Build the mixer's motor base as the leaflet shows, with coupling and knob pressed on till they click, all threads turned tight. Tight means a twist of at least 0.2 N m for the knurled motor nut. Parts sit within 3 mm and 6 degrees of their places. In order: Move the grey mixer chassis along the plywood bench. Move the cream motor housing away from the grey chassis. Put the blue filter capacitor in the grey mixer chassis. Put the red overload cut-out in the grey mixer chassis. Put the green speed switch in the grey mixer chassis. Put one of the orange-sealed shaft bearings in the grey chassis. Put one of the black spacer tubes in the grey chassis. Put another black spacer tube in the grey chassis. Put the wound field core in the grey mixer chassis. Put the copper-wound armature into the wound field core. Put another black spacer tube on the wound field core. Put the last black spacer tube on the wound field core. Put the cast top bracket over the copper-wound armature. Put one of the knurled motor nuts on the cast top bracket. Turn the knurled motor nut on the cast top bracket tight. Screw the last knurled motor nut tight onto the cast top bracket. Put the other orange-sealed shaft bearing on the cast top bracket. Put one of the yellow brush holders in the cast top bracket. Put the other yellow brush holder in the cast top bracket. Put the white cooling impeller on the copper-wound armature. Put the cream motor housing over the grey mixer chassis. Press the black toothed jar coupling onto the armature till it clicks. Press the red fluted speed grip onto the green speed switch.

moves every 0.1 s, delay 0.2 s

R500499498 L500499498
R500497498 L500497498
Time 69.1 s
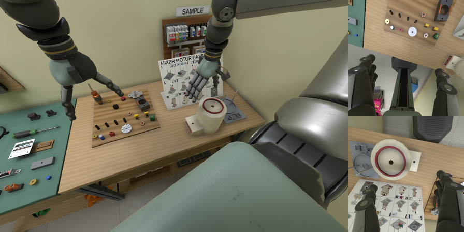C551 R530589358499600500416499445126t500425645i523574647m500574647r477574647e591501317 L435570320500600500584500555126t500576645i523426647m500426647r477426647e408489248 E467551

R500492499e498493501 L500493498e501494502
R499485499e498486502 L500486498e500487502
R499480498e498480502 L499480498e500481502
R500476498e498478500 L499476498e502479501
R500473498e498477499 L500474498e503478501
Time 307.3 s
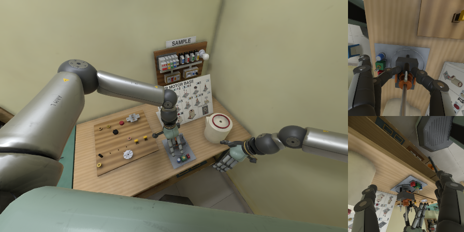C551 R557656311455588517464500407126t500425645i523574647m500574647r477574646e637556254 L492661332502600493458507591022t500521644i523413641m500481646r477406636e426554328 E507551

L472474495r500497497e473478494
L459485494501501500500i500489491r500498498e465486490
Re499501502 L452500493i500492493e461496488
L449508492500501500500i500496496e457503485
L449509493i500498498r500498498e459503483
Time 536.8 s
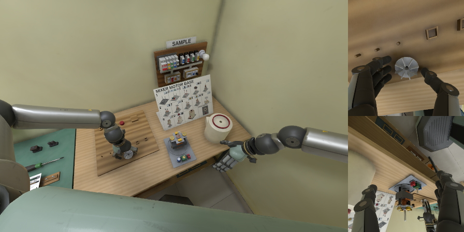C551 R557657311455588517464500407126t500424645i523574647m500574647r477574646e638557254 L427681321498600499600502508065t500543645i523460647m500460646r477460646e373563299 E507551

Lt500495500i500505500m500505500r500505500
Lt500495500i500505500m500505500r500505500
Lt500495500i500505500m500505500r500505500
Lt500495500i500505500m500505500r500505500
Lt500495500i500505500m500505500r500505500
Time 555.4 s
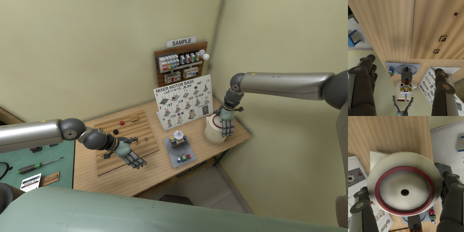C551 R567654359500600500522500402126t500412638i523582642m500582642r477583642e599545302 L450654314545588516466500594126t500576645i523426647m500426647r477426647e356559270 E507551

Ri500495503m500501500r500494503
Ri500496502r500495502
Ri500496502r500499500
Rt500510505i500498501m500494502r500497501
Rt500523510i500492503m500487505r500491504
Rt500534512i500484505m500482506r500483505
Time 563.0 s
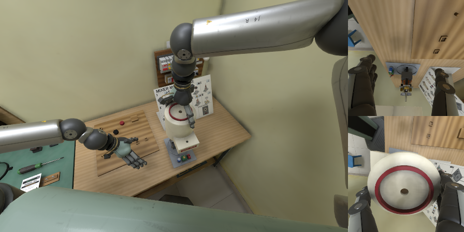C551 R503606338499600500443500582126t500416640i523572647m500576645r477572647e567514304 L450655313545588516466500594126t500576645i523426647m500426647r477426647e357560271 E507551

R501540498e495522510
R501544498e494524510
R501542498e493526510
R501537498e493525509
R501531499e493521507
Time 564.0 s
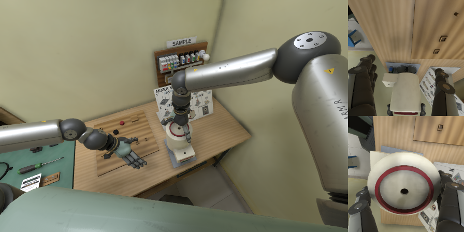C551 R502640338499600499443500582126t500416640i523572647m500576645r477572647e564533312 L450655313545588516466500594126t500576645i523426647m500426647r477426647e357559270 E507551

Rt500534511m500478507r500480505
R501498499
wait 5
R501499498
R501501498
R500503498
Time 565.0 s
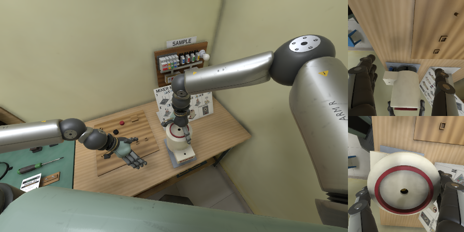C551 R502642338499600499443500582126t500415640i523572647m500576645r477571647e564535312 L450655313545588516466500594126t500576645i523426647m500426647r477426647e357559270 E507551

R500504498
R500504498501499500500
R501504498
R501504498
R501503499
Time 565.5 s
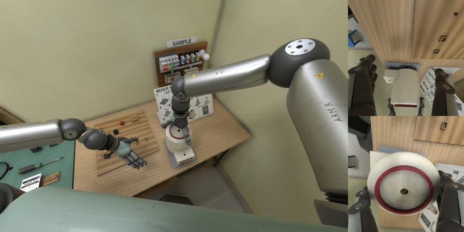C551 R502645338499600500442499581126t500415640i523572647m500576645r477571647e563536313 L450655313545588516466500594126t500576645i523426647m500426647r477426647e357559270 E507551

R501503499
R501504498
R501504498
R501504499
R501504499
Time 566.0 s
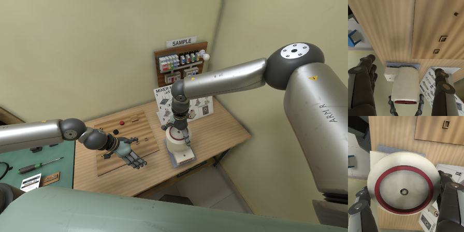C551 R502648338499600500442499581126t500415640i523572647m500576645r477571647e563538313 L450655313545588516466500594126t500576645i523426647m500426647r477426647e357559270 E507551

R501504499
R501503499
R500504498
R500503498
hold
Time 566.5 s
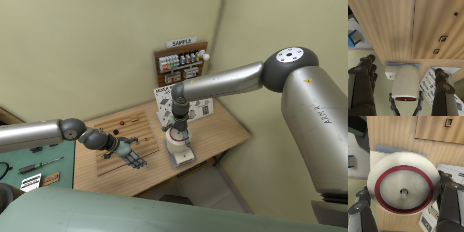C551 R502651338499600500442499581126t500415640i523572647m500576645r477571647e562540313 L450655313545588516466500594126t500576645i523426647m500426647r477426647e357559270 E507551

R501498499
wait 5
R501499498t500525509i500486504m500484505r500486504
Rt500508504i500495502m500495502r500495502
Rt500499500i500501500m500501500r500500501
R501499499r500501500
Rm500501500
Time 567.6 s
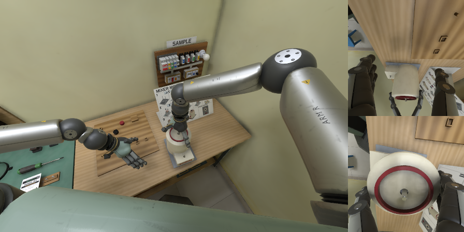C551 R502652338499600500442499581126t500415639i523572647m500576645r477571647e562541314 L450655313545588516466500594126t500576645i523426647m500426647r477426647e357559271 E507551

Rt500501501i500501500m500500499r500499500
Rt500499500i500503499m500502498r500502499
Rt500498498i500507496m500507495r500508496
Ri500512493m500511493r500513493
Rt500497496i500512492m500512492r500513492
Ri500509494m500510494r500510493
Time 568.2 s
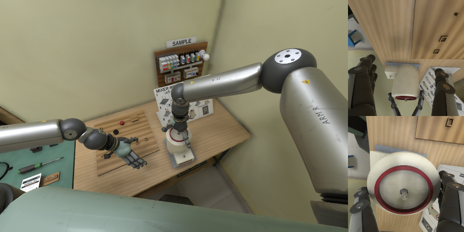C551 R502652338499600500442499581126t500411637i523579644m500582641r477578644e562541314 L450655314545588516466500594126t500576645i523426647m500426647r477426647e357559271 E507551

Rt500498498i500505496m500505497r500505496
Rm500501499
R501494499m500498500
R501488499m500497501
R501484499
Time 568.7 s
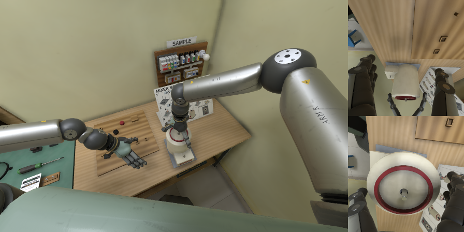C551 R502651338499600500442499581126t500408634i523590637m500592635r477590637e562541314 L450655314545588516466500594126t500576645i523426647m500426647r477426647e357559271 E507551

R501485498t500501501m500499501
R501488499
R501492499
R501496499
hold
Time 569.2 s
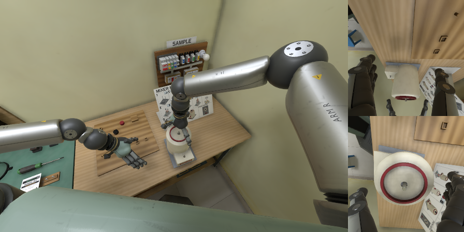C551 R502645338499600500442499581126t500409635i523590636m500590636r477590637e563537313 L450655314545588516466500594126t500576645i523426647m500426647r477426647e357559271 E507551

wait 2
Li500498499r500498499
Li500491496r500491496
Li500486493r500483491
Li500482490r500477486
Lr500483489
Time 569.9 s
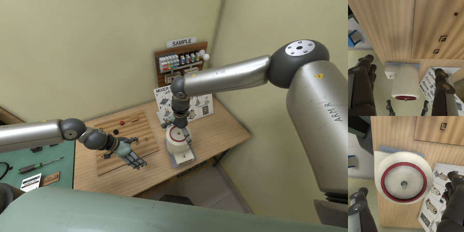C551 R502644338499600500442499581126t500409635i523590636m500590636r477590637e563537313 L450655314545588516466500594126t500576645i523421644m500426647r477421644e357559271 E507551

Li500487491r500489492
Li500489492r500493495
hold
hold
R501496498501498501500 L495501504500500502500t500497500m500503500
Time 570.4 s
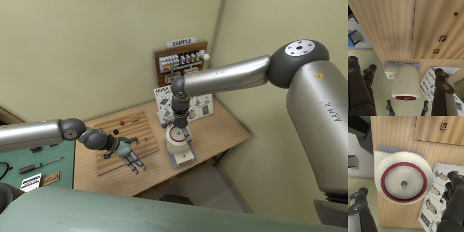C551 R502644338499600500442499581126t500409635i523590636m500590636r477590637e563537313 L450655314545588516466500594126t500576645i523399631m500426647r477398630e357559271 E507551

R502492498501494501500 L488503511499501504500t500493500m500507500
R504489498501489502500 L478507520498502506500t500491499m500509499
R506487496502485503500 L470510528498503508500t500490499m500510499
R511490494502483504500 L465511532498503510500t500491499m500510500
R515495491502482504500e521490494 L464511532497503510500t500492499m500510500
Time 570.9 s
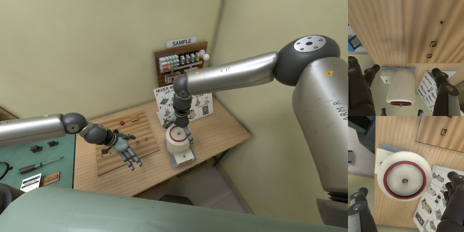C551 R503641338497600502433497574126t500409635i523590636m500590636r477590637e566535312 L443657320539591514468499595114t500567646i523399631m500435647r477399631e358559273 E507551

R518500490503482503500 L464511533497503510500t500494500m500511500
R519502489504483503500 L465511533497503510500t500494500m500511500
R521503488504483503500 L463512533497503511500t500493500m500511500
R521503487503482503500 L464512533497504511500t500492500m500511500e517499529
R521504487503482503500 L465512532497504510500t500492500m500511500e519498529
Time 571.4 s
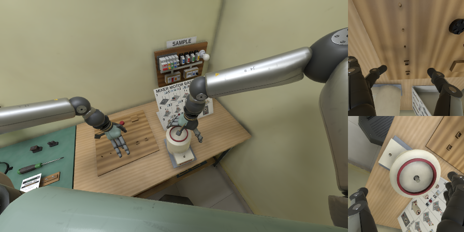C551 R511640333490599505413488547126t500409635i523590636m500590636r477590637e578530309 L422664339523597506474500597088t500557645i523399631m500451647r477399631e362560282 E507551

R521503488504483503500 L466510531497503510500t500491500m500512500
R521503488505483503500 L470509526497502509500t500491500m500511500
R520504487505483503500e529507487 L475508522498502507500t500491500m500505500
R520504488505483502500e529512487 L480506518498502506500t500491500m500504500
R521504488505483502500e530512485 L485504514499502505500t500491500
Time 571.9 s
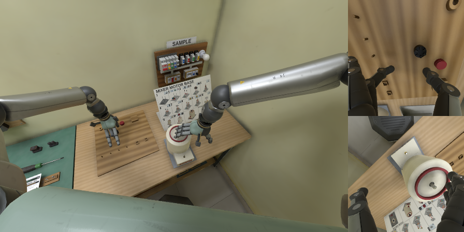C551 R522642327482598508403481515126t500409635i523590636m500590636r477590637e593530303 L403671355506600499480502598060t500546645i523399631m500468647r477399631e371560296 E507551

R521503488506483502500e530512483 L490503508500501503500t500490500
R520504487506483502500e531517481 L494502504t500498499m500505499r500499499
R520504487506483502500e532520478 L498500501500500501500t500492498i500501500m500515496r500501501
R521504488506482502500e532519475 Lt500497500i500498498m500499500r500498498
R521504488507483501500e528515475 L501498499t500496500i500498498m500501500r500498498
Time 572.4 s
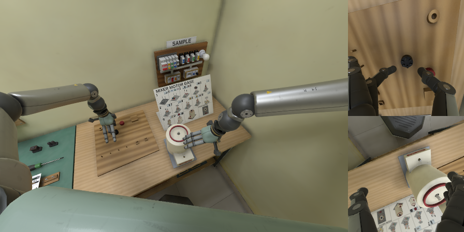C551 R532644321475596512405477481126t500409635i523590636m500590636r477590637e610536293 L396673361501600498482502598045t500535645i523399631m500473646r477399631e377561302 E507551

R520504488507483501500e527515473 Li500497498m500492502
R520504488507483501500e527516470 Lt500499500i500496496r500497497
R520504488507483501500 Li500497497r500497497
R520503488507484501500
R520504488508484501500e520512467
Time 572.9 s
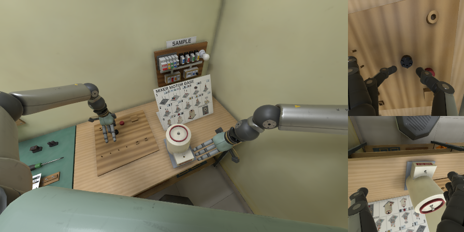C551 R543647316468594515417480448126t500409635i523590636m500590636r477590637e626546278 L396673361500600497482503598042t500531645i523399630m500471647r477400631e377561303 E507551

R520504488508483501500e519515465
R520504488508483501500e516512466
R518506490508484501500e513509470
R515508491508485500500e509510474 Le502501502
R510509493508487500500e506511480
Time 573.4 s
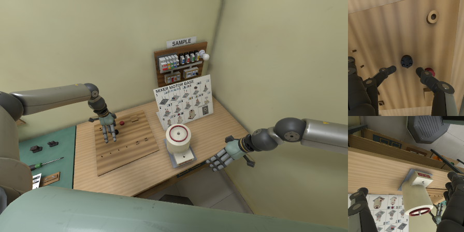C551 R553649310461591518437488423126t500409635i523590636m500590636r477590637e636552260 L396673361500600497482503598043t500531645i523397629m500471647r477400631e377561303 E507551

R507509496507489500500e504509486
R504509498505491500500e502506494
R502508498504493500500e501503498
R501507498503496500500
R501505499501498500500
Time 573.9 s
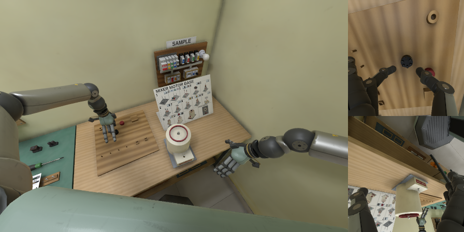C551 R558654308457588520456498410126t500409635i523590636m500590636r477590637e639556249 L396673362500600497482503598043t500531645i523397629m500471647r477400631e377561303 E507551

hold
hold
hold
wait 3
L500501499
L500503499
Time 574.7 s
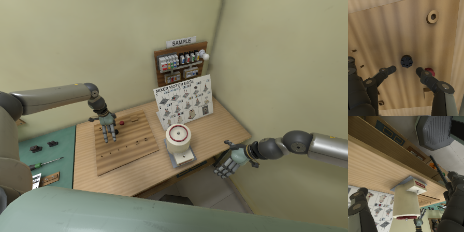C551 R558656308456588520458500409126t500409635i523590636m500590636r477590637e639557249 L396673362500600497482503598043t500531645i523397629m500471647r477400631e377561303 E507551

L500504498
L499504498
L499504499
L500504499
L500505499
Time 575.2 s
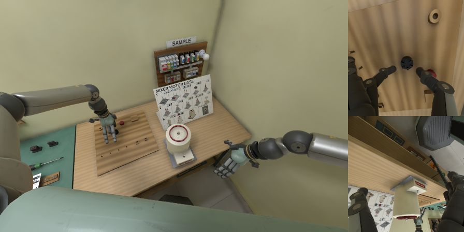C551 R558656308456588520458500409126t500409635i523590636m500590636r477590637e639557249 L396675361500600497482503598043t500531645i523397629m500471647r477400631e377562303 E507551

L499505499
L499504499
L499504498
L500504498
L500504499
